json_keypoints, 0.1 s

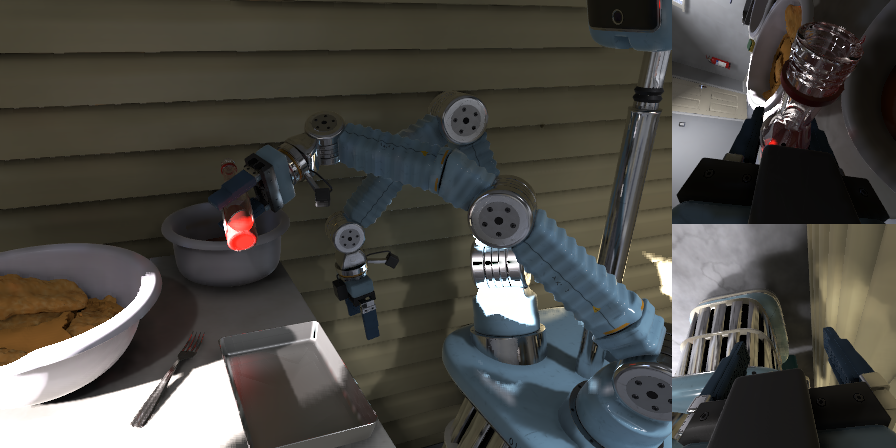R 361 -268 564, -21 1 -98, 0 -100 -1, 94. L 670 -118 907, 86 31 -41, -27 -39 -88, 49. Camera 784 690 1206, -32 -87 -37, -94 34 1
{"right": {"points": [385.9, -268.8, 681.7, 360.6, -211.0, 564.8, 360.7, -325.0, 564.0]}, "left": {"points": [566.9, -155.8, 956.1, 660.4, -131.7, 877.1, 679.2, -104.7, 937.3]}}

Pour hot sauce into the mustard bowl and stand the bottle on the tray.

{"right": {"points": [385.8, -268.7, 681.9, 360.6, -211.0, 564.9, 360.7, -325.0, 564.2]}, "left": {"points": [566.9, -136.2, 965.8, 661.1, -119.6, 887.5, 676.5, -88.4, 934.8]}}
